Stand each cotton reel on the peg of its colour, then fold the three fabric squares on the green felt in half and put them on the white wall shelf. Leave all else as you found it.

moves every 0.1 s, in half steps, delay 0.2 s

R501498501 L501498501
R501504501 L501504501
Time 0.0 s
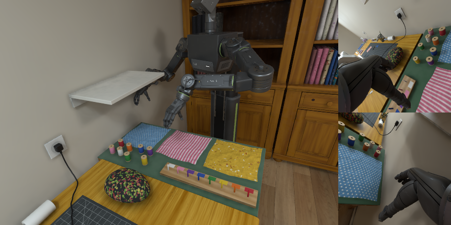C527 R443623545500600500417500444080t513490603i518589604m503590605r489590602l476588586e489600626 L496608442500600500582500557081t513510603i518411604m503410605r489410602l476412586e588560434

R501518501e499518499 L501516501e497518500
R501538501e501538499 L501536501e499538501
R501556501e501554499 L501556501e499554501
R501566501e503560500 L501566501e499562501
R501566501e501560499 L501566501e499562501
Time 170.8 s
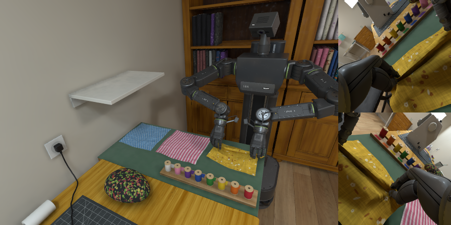C527 R553655448499600498455498411000t514536602i519546607m504538604r489538603l477540592e521595531 L589654427499600498552502586000t510460600i519458605m505454607r490462602l477460591e673590428

R497448497494500503500 L500448497e493438495
R496448496493500504500 L500448497493500504500e494442497
R496448496493500504500e497488503 L499448496e496444498
R496448496493500504500t504532479e494474500 L499450496493500504500e497448497
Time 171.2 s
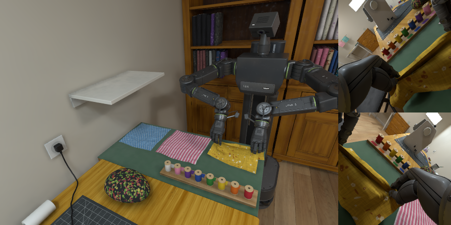C527 R553647448497600495454494411000t514536602i519546607m504538604r489538603l477540592e520592532 L589647427497600495552506585000t510460600i519458605m505454607r490462602l477460591e672582428

R496450496493500504500 L499450496e499454501
R497454497 L500456497496500504500e501464501
R497460497494500503500 L500460497496500504500e500466503
R499464499 L500466497e500470503
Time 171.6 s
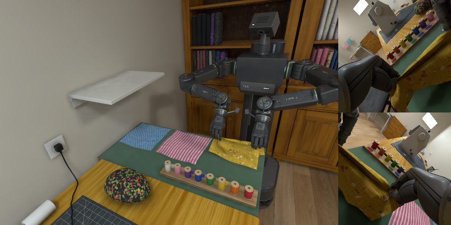C527 R552639446495600491455490411000t514536602i519546607m504538604r489538603l477540592e520588532 L588639426495600491551510585000t510460600i519458605m505454607r490462602l477460591e672574427

R499472499 L501474499496500501500e496468504
R499480499497500503500 L501480499e497476503
R500488500499500501500 Le497480503
hold
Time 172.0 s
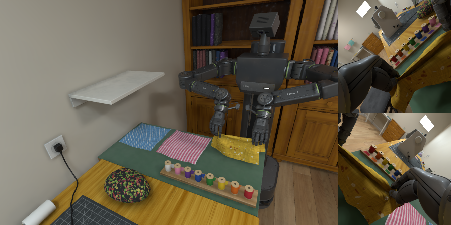C527 R552634446494599489455488412000t514536602i519546607m504538604r489538603l477540592e519585532 L588634425494599489551512585000t510460600i519458605m505454607r490462602l477460591e672569428

hold
hold
hold
hold
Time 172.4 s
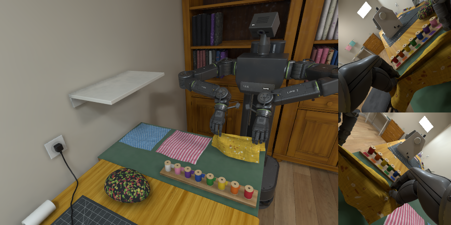C527 R552632446494599488455487412000t514536602i519546607m504538604r489538603l477540592e519585532 L588632425494599488551513585000t510460600i519458605m505454607r490462602l477460591e671566428

L501498501
R499492499499500501500 L501492499499500501500
R497484497496500501500 L500484497497500503500
R498468491493502504500 L499470493494502505500
R496456487488502505500 L498456489490502507500
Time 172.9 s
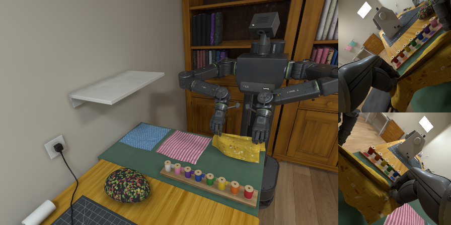C527 R552632445494599488455487412000t514536602i519546607m504538604r489538603l477540592e519585532 L588632425494599488551513585000t510460600i519458605m505454607r490462602l477460591e671566428

R496444484487502507500 L496446484488502508500
R495438483486502508500e500468494 L495438483487502509500
R495434480484502509500e500452492 L494434481485504511500
R494432479484502509500e503452492 L494432481485504511500
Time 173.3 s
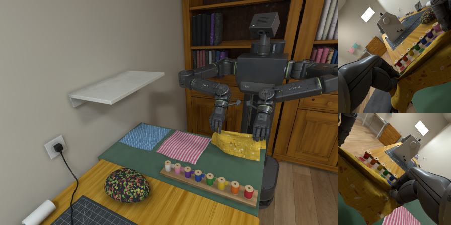C527 R551626443491598483455481413000t514536602i519546607m504538604r489538603l477540592e519583532 L587626423490598484551519584000t510460600i519459605m505454607r490462602l477460591e673564428

R495432480484502509500e503458492 L494432481485504511500
R495432480484502509500 L494432481485504511500
R494436481484502509500 L494436481485504511500
R494440481486502508500 L494440484487502509500
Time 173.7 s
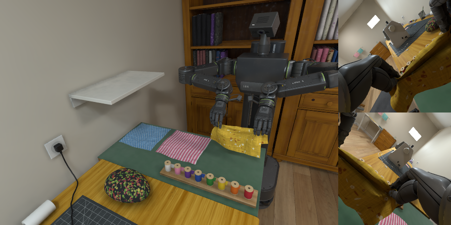C527 R550614439486596474455471416000t514536602i519546607m504538604r489538603l477540592e519575531 L586614419484596476552529581000t510460600i519459605m505454607r490462602l477460591e676559429

R495452486488500505500 L496450487488502508500i495524486e507482505
R498462489491500505500 L498462491491502505500
R500476494494500503500
L500488497
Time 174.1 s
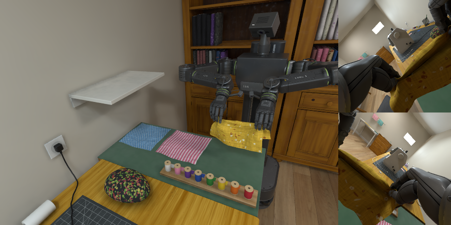C527 R549606436483593468455464418000t514536602i519546607m504538604r489538603l477540592e520573530 L585606417480593470551536578000t510460600i519459605m505454607r490462602l477460591e678557430

L500494500499500501500
hold
L501498501
hold
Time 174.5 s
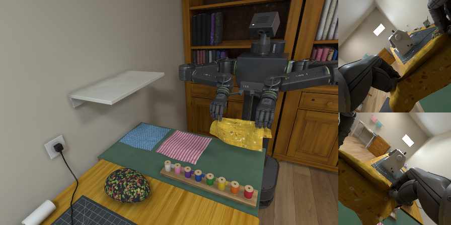C527 R549605436482593467455462419000t514536602i519546607m504538604r489538603l477540592e520572530 L584605416479593469551537577000t510460600i519459605m505454607r490462602l477460591e678556430

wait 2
R500498503 L501498501
R500492503e501492499 L501492501e497492500
R500482503e501482499 L501482501e497482500
R501470501e501470499 L501470501e497470500
R501458501e501460499 L503458503e497460500
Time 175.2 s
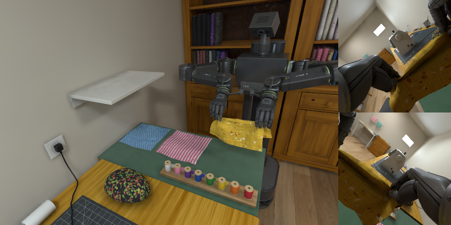C527 R549604436482593467455462419000t514536602i519546607m504538604r489538603l477540592e520571530 L584604416479593469551537577000t510460600i519459605m505454607r490462602l477460591e678555430

R501448501e501450499 L503448503e497450500
R501438501e501442499 L503436503e499442501
R501428501e501438499 L501428501e500438500
R500428503e501436499 L501426501e500438500
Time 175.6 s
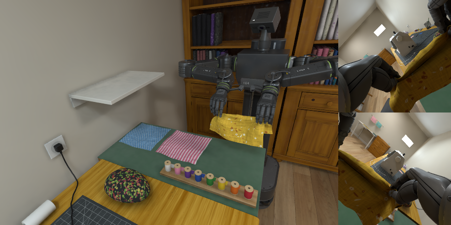C527 R549597436482593467455462419000t514536602i519546607m504538604r489538603l477540592e520564530 L585597416479593469551537577000t510460600i519459605m505454607r490462602l477460591e678548430

R500428503e501436499 L501428501e500438500
R500434503e501438499 L501434501e497438500
R501436501e501438499 L501436501e497440500
R501438501e501440499 L501438501e497440500
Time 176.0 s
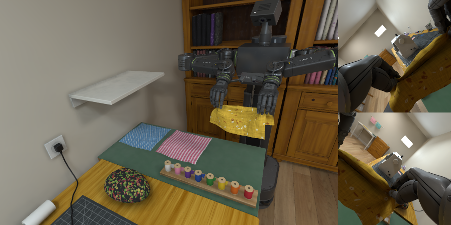C527 R548587436482593467456462419000t514536602i519546607m504538604r489538603l477540592e520557530 L584587416479593469551537577000t510460600i519459605m505454607r490462602l477460591e679541430

R501440501e501442499 L501440501e497442500
R501438501e501442499 L501438501e497442500
R501440501e501442499 L501440501e497444500
R500442503e501444499 L501442501e497444500
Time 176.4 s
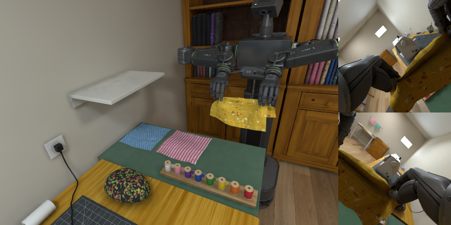C527 R549578436482593467455462419000t514536602i519546607m504538604r489538603l477540592e520547530 L584578416479593469551537577000t510460600i519459605m505454607r490462602l477460591e679531430

R500444503e501446499 L503444503e497446500
R500444503e501446499 L503444503e499446499
R501440501e501444499 L503440503e499444499
R503438503e501440499 L501438501e497440500
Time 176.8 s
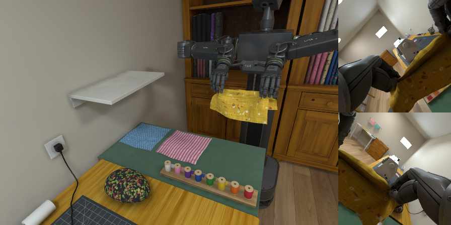C527 R548568436482593467456462419000t514536602i519546607m504538604r489538603l477540592e520537530 L584568416479593469551537577000t510460600i519459605m505454607r490462602l477460591e679520430

R503438503e501440499 L501438501e497442500
R503442503e501442499 L501442501e497444500
R500442503e501444499 L501442501e497444500
R500440503e501444499 L501440501e497444500
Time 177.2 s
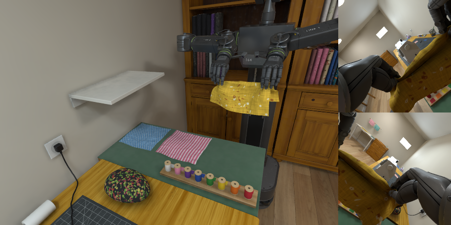C527 R549560436482593467455462419000t514536602i519546607m504538604r489538603l477540592e520530530 L584560416479593469551537577000t510460600i519459605m505454607r490462602l477460591e679513430

R500440503e501444499 L501440501e497444500
R501440501e501444499 L503440503e499444499
R501440501e500442497 L503440503e499442499
R501438501e500440497 L503438503e497440500
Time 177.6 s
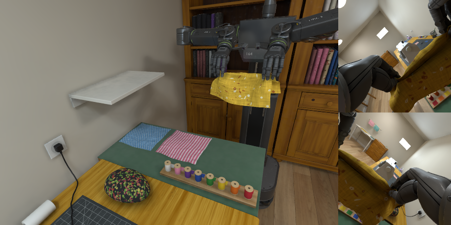C527 R548552436482593467455462419000t514536602i519546607m504538604r489538603l477540592e520521530 L584552416479593469551537577000t510460600i519459605m505454607r490462602l477460591e679505430

R501438501e501440499 L501438501e497440500
R503440503e501442499 L501440501e497442500
R501442504e501444499 L501442501e497444500
R501446504e501446499 L503446503e497446500
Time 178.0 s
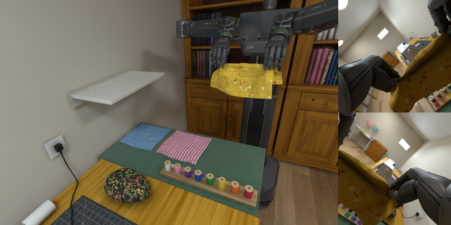C527 R548542436482593467456462419000t514536602i519546607m504538604r489538603l477540592e520512530 L584542416479593469551537577000t510460600i519459605m505454607r490462602l477460591e679496430

R500452503e500450497 L503452503e496450498
R501462501e500458497 L503462503e496458498
R501474501e502474496 L501474501
Re502488496
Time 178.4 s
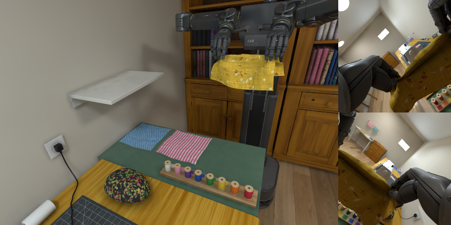C527 R548534436482593467455462419000t514536602i519546607m504538604r489538603l477540592e520503530 L584535416479593469551537577000t510460600i519459605m505454607r490462602l477460591e679487430

L501492501
hold
hold
hold
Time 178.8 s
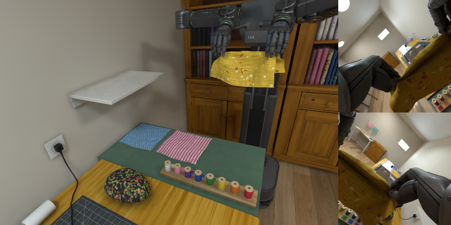C527 R548532436482593467455462419000t514536602i519546607m504538604r489538603l477540592e520500530 L584532416479593469551537577000t510460600i519459605m505454607r490462602l477460591e678483430

B502498497
B508490488
B517478473
B526465458
B532457448
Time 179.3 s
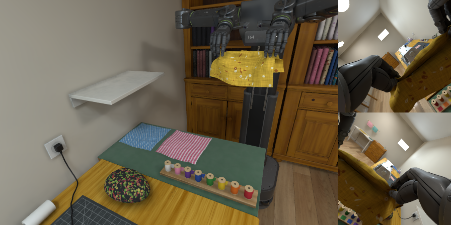C527 R547532436481593467455462419000t514536602i519546607m504538604r489538603l477540592e518500531 L583532417478593469552538577000t510460600i519459605m505454607r490462602l477460591e675483429

B534455445
B532458448
B526466458
B517478473
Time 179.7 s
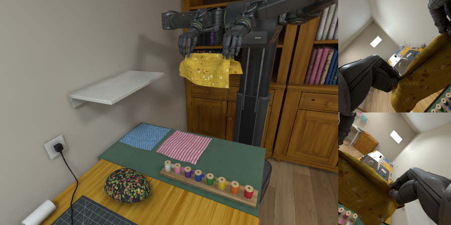C527 R510533450478593470444463426000t514536602i519546607m504538604r489538603l477540592e497500548 L543533425475593473562537569000t509460600i519459605m505454607r490462602l477460591e638483425

B508492488
B508499494
B517501490
B530499481
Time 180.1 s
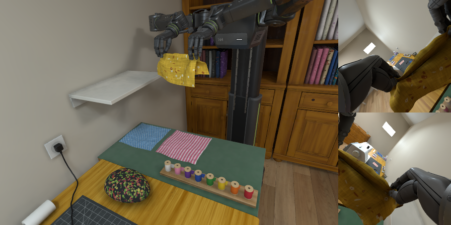C527 R489532462475593472438462431000t514536602i519546607m504538604r489538603l477540592e485500559 L519532434473593475568537563000t509460600i519459605m505454607r490462602l477460591e616483425

B539498475
B545496472
B545496472
B541497474
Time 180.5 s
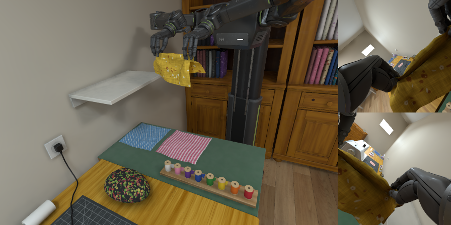C527 R481531459473593473435462434000t514536602i519546607m504538604r489538603l477540592e478500557 L510532430471593476570538560000t509460600i519459605m505454607r490462602l477460591e602483418

B533498478
B524499485
B512500492
hold
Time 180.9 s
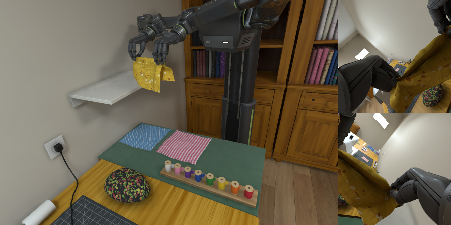C527 R458533458472593475430463439000t514536602i519546607m504538604r489538603l477540592e465500557 L485533428470593479575537555000t509460600i519459605m505454607r490462602l477460591e579483408

hold
hold
hold
hold
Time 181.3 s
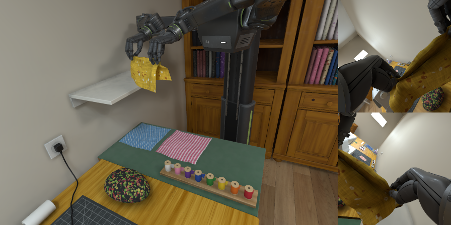C527 R457532459471593475429462440000t514536602i519546607m504538604r489538603l477540592e463500557 L483532428469593479576538554000t509460600i519459605m505454607r490462602l477460591e575483407

hold
hold
hold
hold
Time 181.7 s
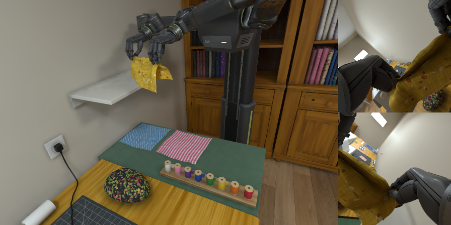C527 R456532459472593476429463440000t514536602i519546607m504538604r489538603l477540592e463500557 L482532427469593479576537554000t509460600i519459605m505454607r490462602l477460591e575483407

hold
hold
hold
hold
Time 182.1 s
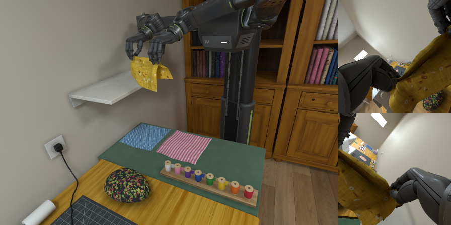C527 R456532459471593476429462440000t514536602i519546607m504538604r489538603l477540592e463500557 L483532428469593479576537554000t509460600i519460605m505454607r490462602l477460591e575483407

hold
R499498501 L499498501
R492498500499500501500 L493498504499500501500
R483500499 L486500505
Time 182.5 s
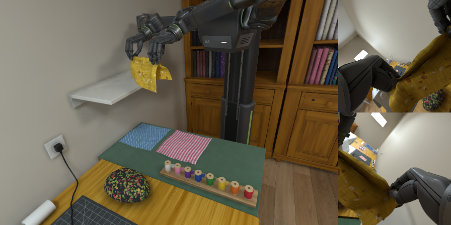C527 R456532459471593476429462440000t514536602i519546607m504538604r489538603l477540592e463500557 L483532427469593479576537554000t509460600i519460605m505454607r490462602l477460591e575483407

R473500497497498503500 L479500506497498503500
R465500497497498503500 L470500506
R458498495496496504500 L464498506497498506500
R449498495494496505500 L457498507495498507500
